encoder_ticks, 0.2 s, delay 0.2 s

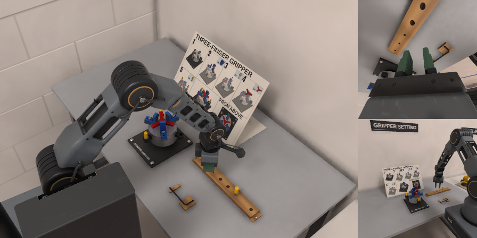R joints 95 40 104 0 36 29, 22 -455 105, 0 0 -100, -83 56 0, 26. Torso joints 564. Base. Camera -637 24 1162, 61 -34 -72, -49 -87 -1
3126,2506,3227,2051,2458,2382,26,564,0,0,2048

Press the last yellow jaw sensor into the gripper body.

3231,2623,3045,2045,2524,2452,26,564,0,0,2048
